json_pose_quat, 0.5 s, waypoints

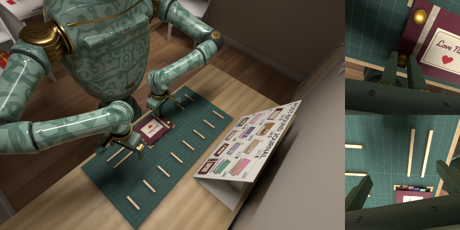R 402 -232 124, 0 2 -100, -96 -28 -1, 110. L 328 13 49, 1 1 -100, 12 -99 0, 17. Base. Camera 693 -396 780, -34 49 -80, 74 66 9
{"right": {"position": [0.402, -0.232, 0.124], "rotation": [0.009, -0.801, 0.598, 0.004], "gripper": 0.110}, "left": {"position": [0.328, 0.013, 0.049], "rotation": [0.003, -0.998, -0.058, -0.006], "gripper": 0.017}, "base": [0.000, 0.000, 0.000]}

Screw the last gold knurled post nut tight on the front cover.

{"left": {"position": [0.328, 0.013, 0.048], "rotation": [0.006, -0.874, 0.487, -0.002], "gripper": 0.000}}
